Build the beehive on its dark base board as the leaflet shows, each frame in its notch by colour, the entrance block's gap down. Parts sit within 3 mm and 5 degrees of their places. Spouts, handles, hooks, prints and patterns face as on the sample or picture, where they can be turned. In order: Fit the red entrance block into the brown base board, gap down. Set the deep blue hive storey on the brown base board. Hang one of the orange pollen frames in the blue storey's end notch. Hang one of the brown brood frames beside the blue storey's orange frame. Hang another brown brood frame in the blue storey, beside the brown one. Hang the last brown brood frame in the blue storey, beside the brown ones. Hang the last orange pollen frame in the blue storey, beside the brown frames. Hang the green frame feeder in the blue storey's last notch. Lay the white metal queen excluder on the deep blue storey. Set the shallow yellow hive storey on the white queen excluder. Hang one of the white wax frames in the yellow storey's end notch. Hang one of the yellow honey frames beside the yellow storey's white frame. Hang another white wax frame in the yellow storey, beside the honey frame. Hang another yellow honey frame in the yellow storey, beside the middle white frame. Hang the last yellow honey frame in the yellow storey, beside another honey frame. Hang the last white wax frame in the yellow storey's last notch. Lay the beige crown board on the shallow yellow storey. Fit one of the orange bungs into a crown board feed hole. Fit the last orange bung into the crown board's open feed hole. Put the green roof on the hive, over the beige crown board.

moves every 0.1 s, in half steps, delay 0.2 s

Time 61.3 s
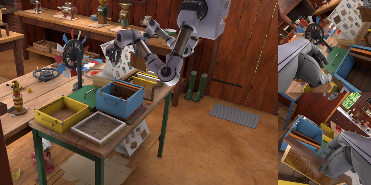C527 R514660710492599492433489427012t515533624i522561625m505560625r488542556l472540551e594636689 L475640615495600508555510417023t515472624i522434625m505434625r489460566l473462559e547624541

B497523523
B495538538
B494549549
B493554555
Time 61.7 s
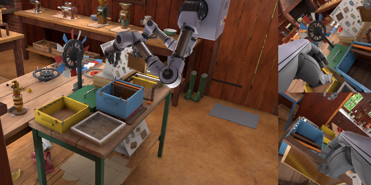C527 R508660700492599492436489424012t515533624i522561625m505560625r488542556l472540551e591636684 L474640603495600508559510420023t515472624i522434625m505434625r489460566l473462559e549624536

B493553554
B494548549
B495537538
B497521522
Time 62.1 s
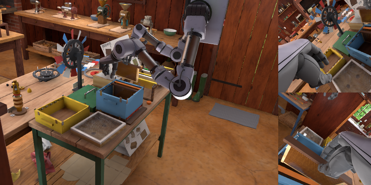C527 R491660661494599490450489414012t515533624i522561625m505560625r488542556l472540551e575636660 L473640560493600507571510430023t515472624i522434625m505434625r489460566l473462559e557624506

hold
hold
hold
hold
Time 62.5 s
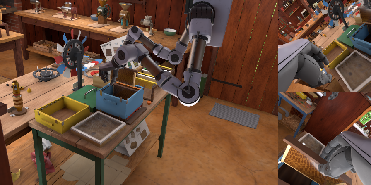C527 R487660646494599490455489412012t515533624i522561625m505560625r488542556l472540551e569636647 L474640545493600507575510434023t515472624i522434625m505434625r489460566l473462559e563624492

hold
hold
R499522502503498499500
R501548503504494499500
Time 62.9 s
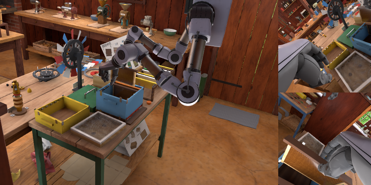C527 R487660647494599490454489412012t515533624i522561625m505560625r488542556l472540551e570636647 L474640545493600507575510434023t515472624i522434625m505434625r489460566l473462559e563624493

R502572501
R499588502
R499596502
R500598500
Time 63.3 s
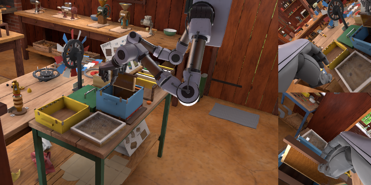C527 R487672647495600492457490410012t515533624i522561625m505560625r488542556l472540551e571637647 L474640545493600507575510434023t515472624i522434625m505434625r489460566l473462559e563624493

R500586500
R500572500
R500548500
R500530500
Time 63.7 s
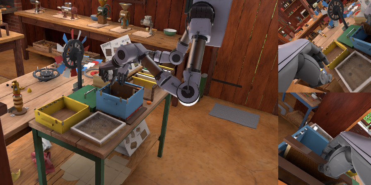C527 R487693647495600492457490410012t515533624i522561625m505560625r488542556l472540551e572637649 L474640545493600507575510434023t515472624i522434625m505434625r489460566l473462559e563624493

R499520502
R499516502t503522492i499489496m500489495
R500510500t501508498i500496499m500496499
Rt500499500i500501500m500501500
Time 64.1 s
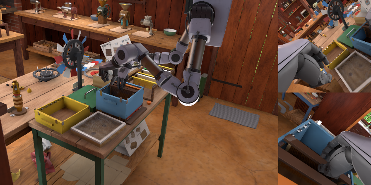C527 R487700648495600492457490410012t515533624i522561625m505560625r488542556l472540551e571637650 L474640545493600507575510434023t515472624i522434625m505434625r489460566l473462559e563624493

R500500500
Ri500501500m500501500
Rt500500499i500501500
R500500500t500498500i500502500m500502500
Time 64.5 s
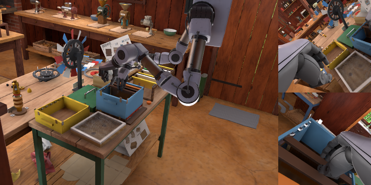C527 R487701647495600492457490410016t515531624i522562625m505562625r488542556l472540551e571637650 L474640545493600507575510434023t515472624i522434625m505434625r489460566l473462559e563624493

R500496500t500498500
R500476500
R502454505t500498500r500499502l500499502
R512440526500496500500t500499500r500499505l500499504
R524444551500492500500r500499505l500498506
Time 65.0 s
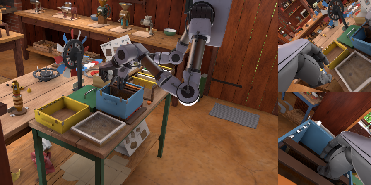C527 R487697648495600492457490410020t515529624i522565625m505564625r488542556l472540551e572637650 L474640545493600507575510434023t515472624i522434625m505434625r489460566l473462559e563624493

R532474575499490497500r500499506l500498505
R538506588499488497500r500499505l500499504
R541522593498488499500r500499504l500500503
R543526594498488499500
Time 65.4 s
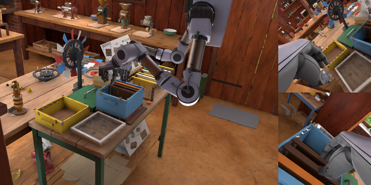C527 R493689660496600492462491408021t515529624i522565625m505564625r489541563l473537557e576638658 L474640545493600507575510434023t515472624i522434625m505434625r489460566l473462559e563624493

R543528594498488499500r500500501
R540526591498488499500
R538526588500488500500m500501500
R536524583500490500500
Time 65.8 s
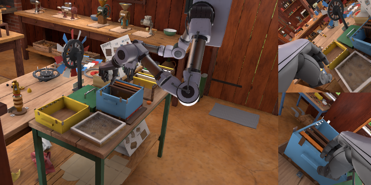C527 R502694680497599490471489405021t515529624i522565625m505564625r489540566l473538559e580635677 L474640545493600507575510434023t515472624i522434625m505434625r489460566l473462559e563624493

R529518566500492500500
R520512545500494500500
R511508523
hold
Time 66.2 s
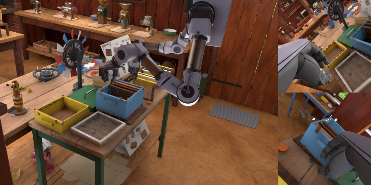C527 R509699697497599489478489403021t515529624i522565625m505565625r489540566l473538559e580631689 L474640545493600507575510434023t515472624i522434625m505434625r489460566l473462559e563624493

hold
hold
B500497498
B500488494
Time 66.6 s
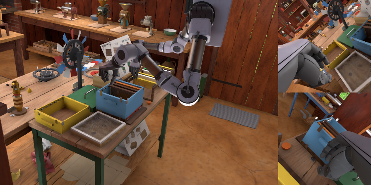C527 R510699698497599489478489403021t515529624i522565625m505565625r489540566l473538559e579630690 L474640545493600507575510434023t515472624i522434625m505434625r489460566l473462559e563624493

B500476487
R502498505 B499464481
B499453475
B499446471
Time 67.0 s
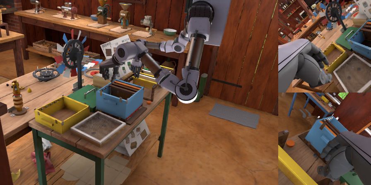C527 R514700707497599489476489404021t515529624i522565625m505565625r489540566l473538559e582630695 L474640555493600507573510432023t515472624i522434625m505434625r489460566l473462559e562624498

B498441468
R500500500 B498437466
B498437466
B498439467
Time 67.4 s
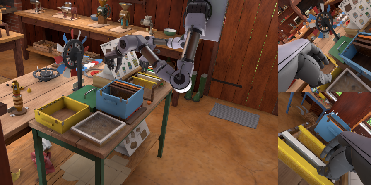C527 R532699738496599490467489406021t515529624i522565625m505565625r489540566l473538559e597630718 L478640590494600507566510426023t515472624i522434625m505434625r489460566l473462559e560624524

B498442469
B498449473
B499458478
B499470484
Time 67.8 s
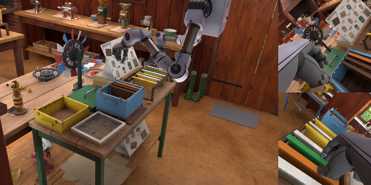C527 R553699769495599490458489410021t515529624i522565625m505565625r489540566l473538559e616630744 L485640627495600508559509420023t515472624i522434625m505434625r489460566l473462559e560624554

B500482490
B500494496
hold
hold
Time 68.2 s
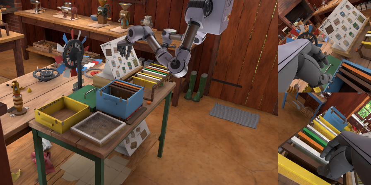C527 R564699783495599490454489412021t515529624i522565625m505565625r489540566l473538559e628630756 L490641644495600508555509417023t515472624i522434625m505434625r489460566l473462559e562625570

hold
hold
R500504500
R499522496
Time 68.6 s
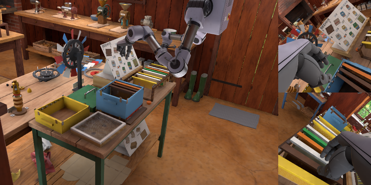C527 R563699782495599490454489412021t515529624i522565625m505565625r489540566l473538559e628630756 L489640643495600508555510417023t515472624i522434625m505434625r489460566l473462559e562624570

R499538491
R498542493
R500536500t500501500i500498500m500498500
R499520502t500505500i500495500m500495500
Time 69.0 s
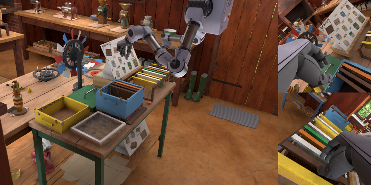C527 R563705781495599490454489412021t515529624i522565625m505565625r489540566l473538559e626630755 L489640643495600508555510417023t515472624i522434625m505434625r489460566l473462559e562624570

R502508501
Rt500498500i499495500m500501500
Rt501509497i500495498m500496498r500500499l500500499
Rt502521493i499490496m500491496r500500497l500500497
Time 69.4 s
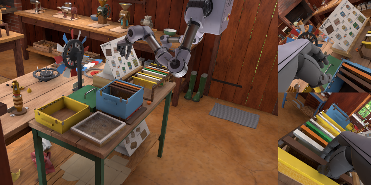C527 R563708781495599490454489412015t515531624i522561626m505561625r489540566l473538559e622629755 L489640643495600508555510417023t515472624i522434625m505434625r489460566l473462559e562624570

Rt504530488i499486494m500487494
R501498498r500500497l500500498
R501476498i499485494m500486494r500500497l500500498
R500450500l500500498
R499422502r500500497l500500498
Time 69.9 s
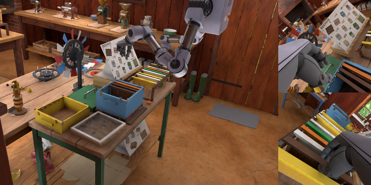C527 R563709781495599490454489412012t515533624i522560625m505561624r489540563l473538557e622630755 L489640643495600508555510417023t515472624i522434625m505434625r489460566l473462559e562624570

R500404500
R500394500r500501497l500501498
R496394499
R476410483498508499500
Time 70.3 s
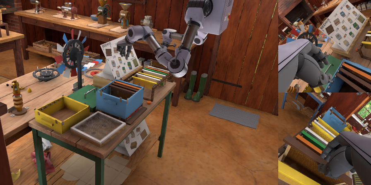C527 R563693781495599491454490412012t515533624i522560625m505560625r489540559l473538554e632630756 L489640643495600508555510417023t515472624i522434625m505434625r489460566l473462559e562624570

R453428464498520499500t503529487r500501499l500501498
R434446447497528501500
R424462441499532502500
R420468437500534500500
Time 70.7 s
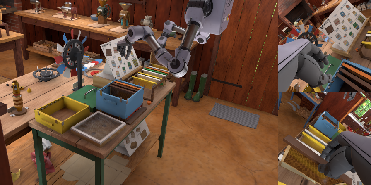C527 R558673777495599491448490415012t515533624i522560625m505560625r488541557l473539552e637629758 L489640643495600508555510417023t515472624i522434625m505434625r489460566l473462559e562624570

R420470437500534500500
R422470438499532502500
R425470441499530502500
R442476456500524500500
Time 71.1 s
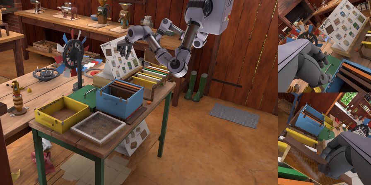C527 R541666764492599493429489431012t515533624i522560625m505560625r488542556l472539551e627635744 L489640643495600508555510417023t515472624i522434625m505434625r489460566l473462559e562624570

R459482466500518500500
R480490484502510501500
R493496495
hold
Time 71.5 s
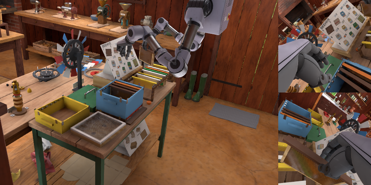C527 R528660753491599494417489445012t515533624i522560625m505560625r488542556l472539551e614637728 L489640643495600508555510417023t515472624i522434625m505434625r489460566l473462559e562624570

hold
B500501501
B500506508
B499516521
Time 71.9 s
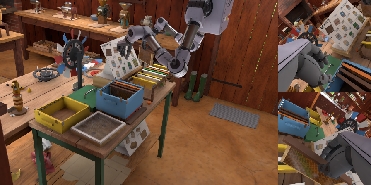C527 R527660753490599495416489447012t515533624i522560625m505560625r488542556l472539551e613637727 L489640643495600508555510417023t515472624i522434625m505434625r489460566l473462559e562624570

B498528535
B497538548
B496546558
Rt505528488r500501499l500501500 B495551566
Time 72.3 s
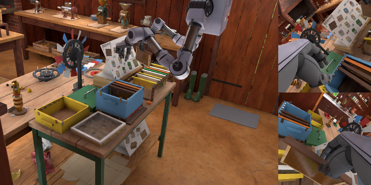C527 R519660742491599494420489442012t515533624i522560625m505560625r488542556l472539551e607637720 L488640630495600508560510421023t515472624i522434625m505434625r489460566l473462559e564624560

B494556572
B494557574
B495554571
B495549564
